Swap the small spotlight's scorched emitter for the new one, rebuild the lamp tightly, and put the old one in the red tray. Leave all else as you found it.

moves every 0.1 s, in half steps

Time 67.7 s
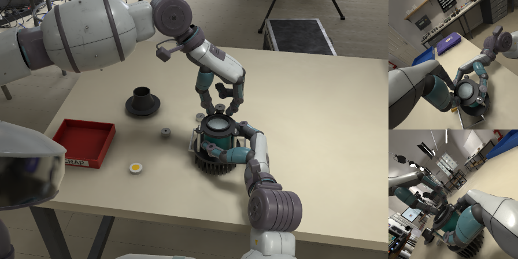C542 R514669433425520563564498577058t527518653i531595654m506596654e524728287 L514651442500600501401500513010t524463653i523419654m509446593e383611413

Lt498502500
Lt498502500
L496504504
L484504507t499501500
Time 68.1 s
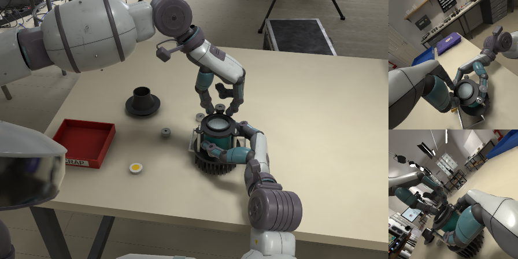C542 R514669433425520563564498577058t527518653i531595654m506596654e524728287 L514651442500600500401500513012t522465653i523419654m509446593e383611413

L479504515
L489502528
L501504538i500501500
L501504547
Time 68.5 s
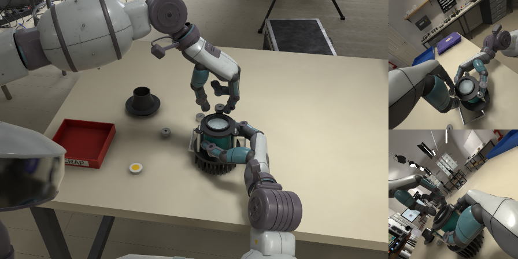C542 R514669433425520563564498577058t527518653i531595654m506596654e524728287 L512651445500600500401500513015t522465653i523414655m509446593e383612413

L507506544i500506499e520496500
L537504523i500507499e542492500
L555504499i500506499e551492500
L537504478i500501500e520496500
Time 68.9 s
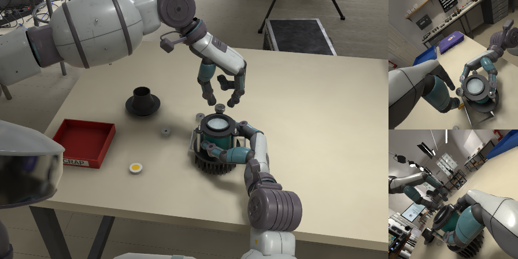C542 R514669433425520563564498577058t527518653i531595654m506596654e524728287 L518651450500600500401500513012t522465653i523420655m509446593e390611414

L504504470i500499500e486496500
L492502463
L489502466t506496500i500499500
L472504480t508493500
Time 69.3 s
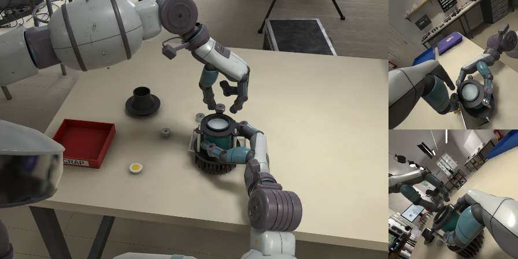C542 R514669433425520563564498577058t527518653i531595654m506596654e524728287 L517651444500600501401500513018t518471654i523419655m509446593e387610414

L459504504t507491499
L470504527t503495499
L493504538t499500500e506500500
L501504547t498502500e514496500
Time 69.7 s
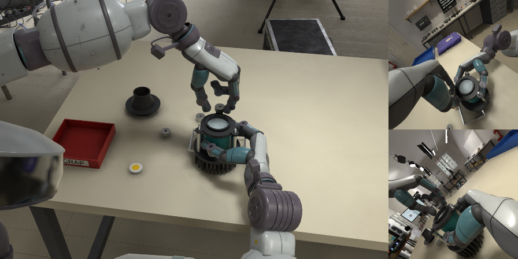C542 R514669433425520563564498577058t527518653i531596654m506596654e524728287 L512651445500600500401500513013t524463653i523414655m509446593e383612413

L508506542t498502500i500506499
L537504523i500507499
L555504499i500506499
L537504478i500501500
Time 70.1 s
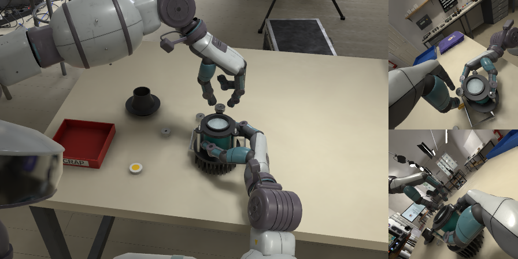C542 R514669433425520563564498577058t527518653i531595654m506596654e524728287 L518651450500600500401500513012t522465653i523420654m509446593e390611414

L503504469i500499500e483494500
L492502463i500498500e472492500
L489502466
L472504480t508494500
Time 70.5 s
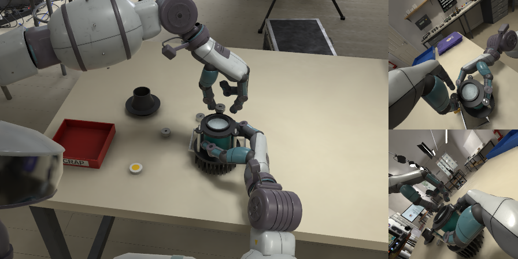C542 R514669433425520563564498577058t527518653i531595654m506596654e524728287 L517651444500600501401500513018t518471653i523419654m509446593e387610414

L459504504t507492500
L470504527t503495500
L493504538t499500500
L501504547t497501500e518498501
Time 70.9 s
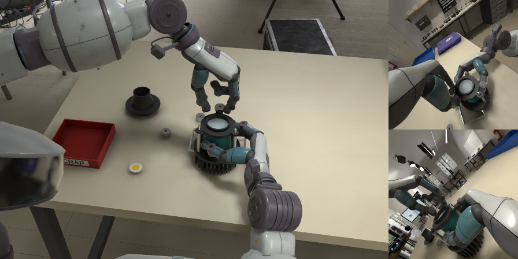C542 R514669433425520563564498577058t527518653i531596654m506596654e524728287 L512651445500600500401500513014t524464653i523413655m509446593e383612413

L508504542t498502500i500506499e523494500
L537504523t499501500i500508499e542494500
L555504499e551496500
L537506478i500501500e520496500
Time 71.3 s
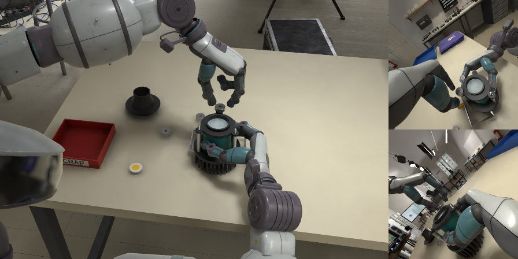C542 R514669433425520563564498577058t527518653i531595654m506596654e524728287 L517652450500600500401500513012t522465653i523420654m509446593e390611414

L506502469i500498500
L492502463
L489502466t507496500
L470504481t508493499
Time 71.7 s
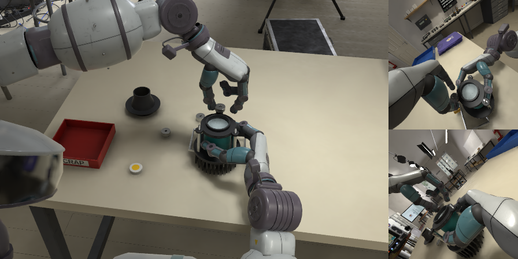C542 R514669433425520563564498577058t527518653i531595654m506596654e524728287 L517651444500600501401500513019t518471654i523419654m509446593e387611414

L459504504t507491499
L470504527t502495499e479500498
L494504537t499500500e506498500
L501504547t498502500e514498500
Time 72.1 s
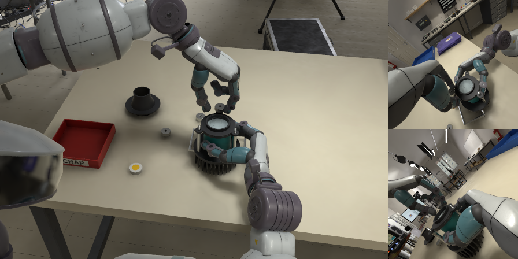C542 R514669433425520563564498577058t527518653i531596654m506596654e524727287 L512651446500600500401500513013t524463653i523414655m509446593e383611413

L508506542t498502500i500506499
L535502524i500507499
L554504497i500506499
L537504478i500501500
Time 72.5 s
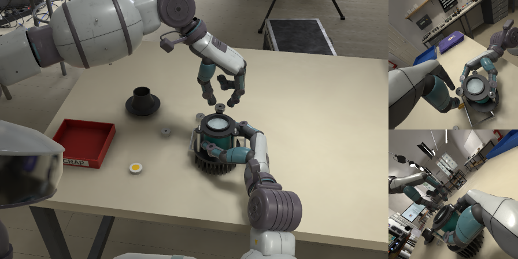C542 R514669433425520563564498577058t527518653i531595654m506596654e524728287 L518651450500600500401500513012t522465653i523420654m509446593e390611414

L506504469i500499500
L492502463e475492500
L489504466t506496500
L470502481t508493500i500499501
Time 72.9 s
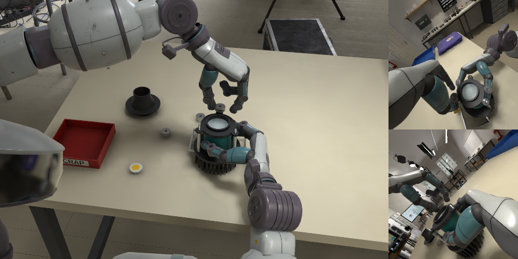C542 R514669433425521563564498577058t527518653i531595654m506596654e524727286 L517651444500600501401500513018t518471654i523419654m509446593e387610413

L459504504t507492500
L470504527t503496500
L494504537t499500500
L501506547t497501500e514498500
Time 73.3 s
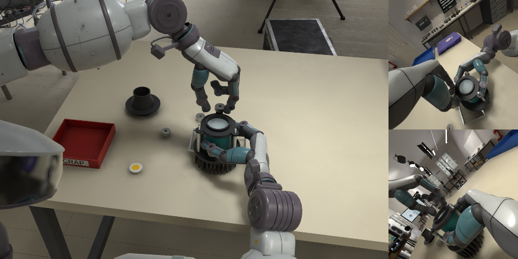C542 R514669433425520563564498577058t527518653i531596654m506596654e524727287 L512651445500600500401500513014t524464653i523414656m509446593e383612413

L501506544i500506499
L514504526t499501500i500507498
L527502507i500507498
L525504500i500501500
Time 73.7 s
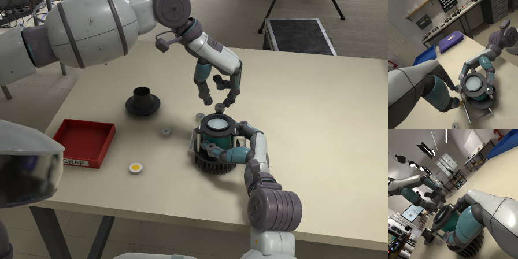C542 R514669433425520563564498577058t527518653i531595654m506596654e524727286 L514651450500600500401500513011t521465653i523420654m509446593e387611413

hold
Li500498501
Li500499500
hold
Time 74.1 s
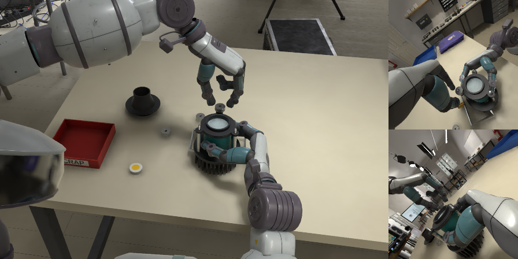C542 R514669433425520563564498577058t527518653i531595654m506596654e524727286 L515652450500600500401500513012t521465653i523419655m509446593e388611413

L516502501
L528502500
L524504487
L502506476e483494500
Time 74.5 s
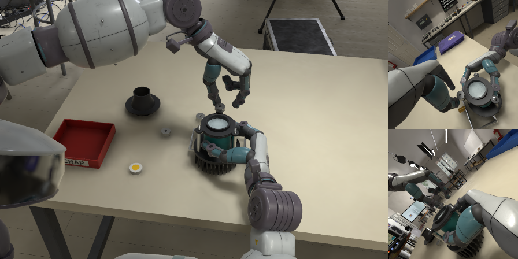C542 R514669433425520563564498577058t527518653i531595654m506596654e524727287 L519651449500600500401500513013t521466653i523419655m509446593e391611413

L492504466
L492502460t505499500
L480504472t508497500
L460504491t508493499
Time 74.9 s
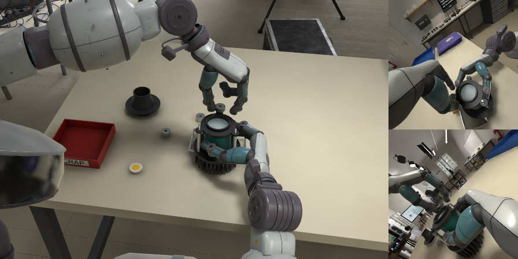C542 R514669433425520563564498577058t527518653i531595654m506596654e524728287 L516651443500600501401500513017t520470654i523419655m509446593e386611414

L462504518t505493499
L483502534t500498500e497500500
L501504541t498500500e514498500
L500504548i500506499e518498501
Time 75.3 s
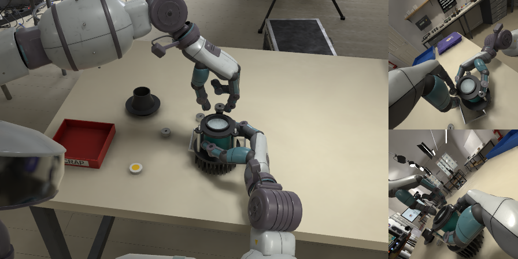C542 R514669433425520563564498577058t527518653i531595654m506596654e524727287 L512651447500600500401500513014t523464653i523413656m509446593e383611413

L520506531i500508499e533498502
L551504509t499501500i500507499e551496500
L552502485i500502499e540494500
L520502475i500499500e503496500
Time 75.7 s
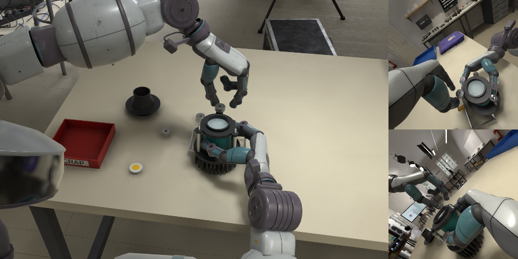C542 R514669433425520563564498577058t527518653i531595654m506596654e524728287 L519652449500600500401500513012t520466653i523421654m509446593e391611414

L483502480500502500500i500498500e475500500
L473504487499506499500t504497500e472506500
L483504497499504499500t503497500i500503501
L494504503500496500500
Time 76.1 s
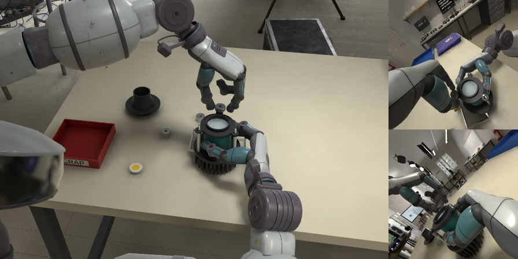C542 R514669433425520563564498577058t527518653i531595654m506596654e524728287 L515652446500600500401500515013t521466653i523420655m509446593e386611414

Li500505500
Lt500499500
Lt501494499i501507498m500500499
Lt501489498i502511497m500501496
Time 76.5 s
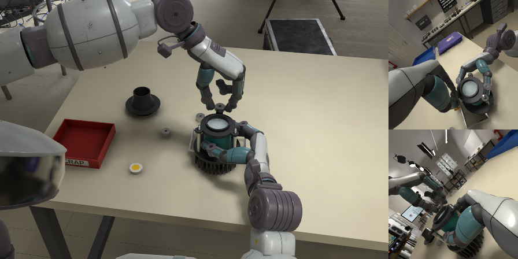C542 R514669433425520563564498577058t527518653i531595654m506596654e524728287 L515651446500600500401500513010t521465653i523423655m509446593e385611413

L501504504500488500500t501486497i502514496
L500504503500472500500m500500496
L500502503500472500500i502514496m500500496
L500500503500484500500m500500496
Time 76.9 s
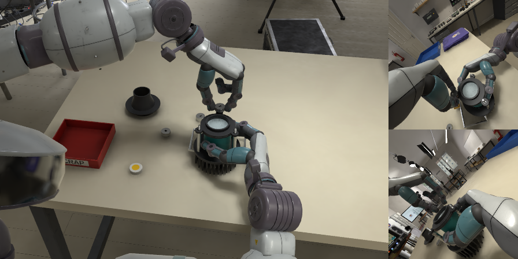C542 R514669433425520563564498577058t527518653i531595654m506596654e524728287 L515651446500600501400500499007t520463653i524425655m509446587e383609413

L501498504499494501500t503487497m500500496
L500498506499496501500
L501498504m500500496
L500500503500498500500
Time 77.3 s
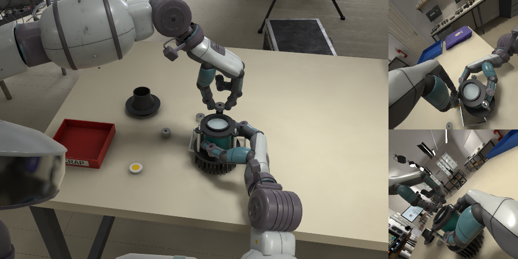C542 R514669433425520563564498577058t527518653i531595654m506596654e524728287 L515651446500600500400500496007t520463653i524425655m509446583e382607413

Lm500500497
Lm500499498
L501504504
L501500504m500499498
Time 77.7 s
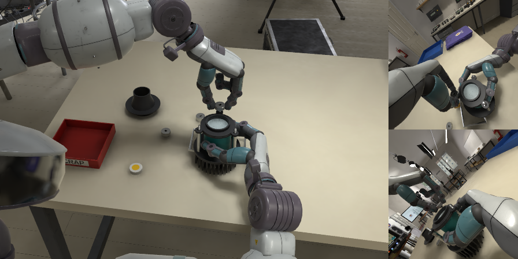C542 R514669433425520563564498577058t527518653i531595654m506596654e524728287 L515650446500600500400500495008t520463653i524425655m509445580e382607413

L501494504
L501482504e499484499
L500472503e499478499
R501518504 L496466507e499478499
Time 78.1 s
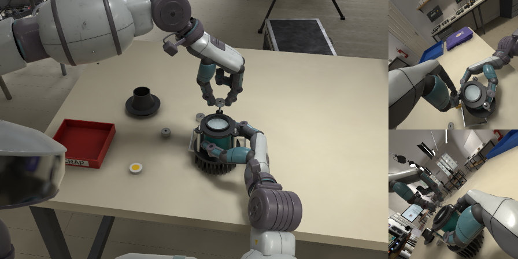C542 R514669433425520563564498577058t527518653i531595654m506596654e524728287 L515646446500600500400500495008t520463653i524425655m509445578e382605413

R501510504 L487470516500502500500e493488499
R500500506 L477480528499504499500e487494499
R500492503 L463504539499506499500
R500486503 L455528548500506500500
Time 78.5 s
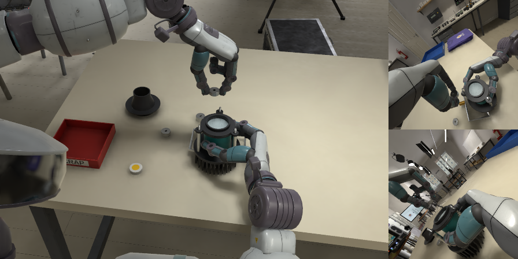C542 R514668433425521563564499577058t524518653i530595654m505596654e524727288 L510642451500600500400500498008t520463653i524425655m509445578e380604413

R500480503t502542489m501486497 L446552554500506500500t504487496i502513496
R500476503e500500520 L442566555500508500500
R500472500e501500521 L440576556499508501500
R500466500e504498524 L445582552500508500500
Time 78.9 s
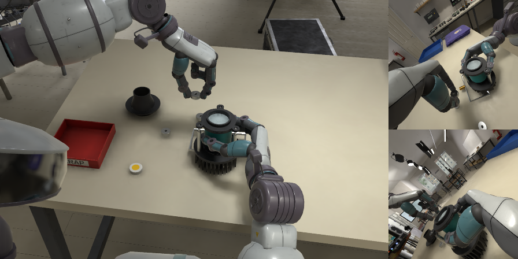C542 R514664434425521563564500577058t523518653i529596654m505597654e525727291 L499655462500600500400500503008t521463653i524425655m509445578e375613413

R500456500e508494531 L450584546500508500500
R499446499e514492540 L457580539501508501500
R499432499e520490551 L470574530501506501500
R504426499e525486557 L480566520501504501500
